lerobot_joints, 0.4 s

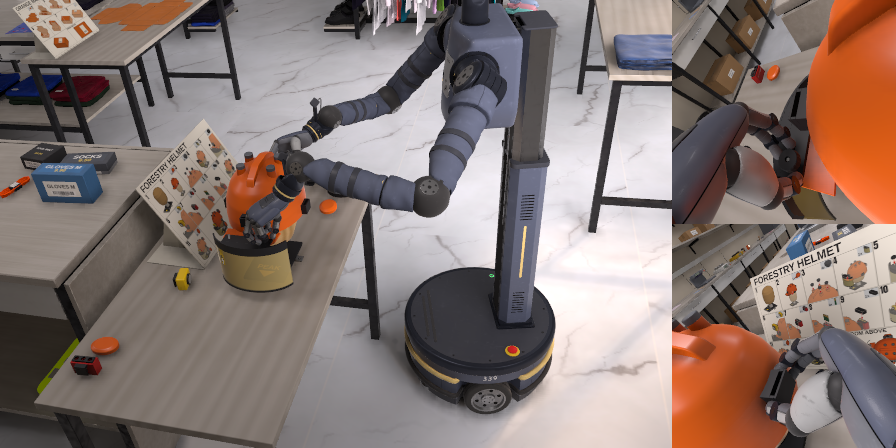R joints 38 13 -52 93 11 -39 102, 610 109 225, 22 88 -42, 97 -24 0, 29, tips 14 24 124, 22 69 125, 4 69 125, -10 43 56, -22 42 51. L joints 43 54 -37 89 40 -69 44, 629 407 196, 6 -4 -100, -94 -33 -4, 25, tips 17 -27 124, 25 -69 126, 6 -66 124, -10 -41 57, -22 -41 52. Torso joints 735. Base. Camera 340 1726 1163, 6 -81 -58, -100 -2 -9
{"right_j1.pos": 37.6, "right_j2.pos": 12.8, "right_j3.pos": -52.4, "right_j4.pos": 92.8, "right_j5.pos": 10.6, "right_j6.pos": -39.5, "right_j7.pos": 102.1, "right_grip.pos": 31, "right_thumb_x.pos": 13.8, "right_thumb_y.pos": 24.3, "right_thumb_z.pos": 124.2, "right_index_x.pos": 22.3, "right_index_y.pos": 68.5, "right_index_z.pos": 125.3, "right_middle_x.pos": 4.1, "right_middle_y.pos": 68.6, "right_middle_z.pos": 125.1, "right_ring_x.pos": -10.3, "right_ring_y.pos": 43.1, "right_ring_z.pos": 55.9, "right_little_x.pos": -22.1, "right_little_y.pos": 42.0, "right_little_z.pos": 50.7, "left_j1.pos": 43.3, "left_j2.pos": 54.0, "left_j3.pos": -37.5, "left_j4.pos": 89.4, "left_j5.pos": 40.2, "left_j6.pos": -68.7, "left_j7.pos": 43.6, "left_grip.pos": 26, "left_thumb_x.pos": 17.0, "left_thumb_y.pos": -27.5, "left_thumb_z.pos": 123.9, "left_index_x.pos": 25.0, "left_index_y.pos": -69.5, "left_index_z.pos": 125.6, "left_middle_x.pos": 5.5, "left_middle_y.pos": -65.6, "left_middle_z.pos": 124.1, "left_ring_x.pos": -9.8, "left_ring_y.pos": -40.9, "left_ring_z.pos": 57.4, "left_little_x.pos": -22.3, "left_little_y.pos": -41.4, "left_little_z.pos": 52.1, "t1.pos": 735.1, "forward.pos": 0.0, "left.pos": 0.0, "turn_left.pos": 0.0}

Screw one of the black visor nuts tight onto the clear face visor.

{"right_j1.pos": 37.6, "right_j2.pos": 12.9, "right_j3.pos": -52.4, "right_j4.pos": 93.0, "right_j5.pos": 10.8, "right_j6.pos": -39.6, "right_j7.pos": 102.0, "right_grip.pos": 15, "right_thumb_x.pos": 18.2, "right_thumb_y.pos": 68.2, "right_thumb_z.pos": 104.2, "right_index_x.pos": 21.0, "right_index_y.pos": 44.5, "right_index_z.pos": 117.3, "right_middle_x.pos": 4.7, "right_middle_y.pos": 46.5, "right_middle_z.pos": 115.1, "right_ring_x.pos": -10.7, "right_ring_y.pos": 42.5, "right_ring_z.pos": 55.7, "right_little_x.pos": -21.7, "right_little_y.pos": 42.0, "right_little_z.pos": 50.6, "left_j1.pos": 45.5, "left_j2.pos": 46.9, "left_j3.pos": -38.4, "left_j4.pos": 89.2, "left_j5.pos": 24.4, "left_j6.pos": -85.7, "left_j7.pos": 67.4, "left_grip.pos": 19, "left_thumb_x.pos": 14.9, "left_thumb_y.pos": -31.8, "left_thumb_z.pos": 124.2, "left_index_x.pos": 23.9, "left_index_y.pos": -66.0, "left_index_z.pos": 125.2, "left_middle_x.pos": 6.8, "left_middle_y.pos": -62.4, "left_middle_z.pos": 125.8, "left_ring_x.pos": -9.8, "left_ring_y.pos": -39.9, "left_ring_z.pos": 65.5, "left_little_x.pos": -21.2, "left_little_y.pos": -39.3, "left_little_z.pos": 59.3, "t1.pos": 735.0, "forward.pos": 0.0, "left.pos": 0.0, "turn_left.pos": 0.0}
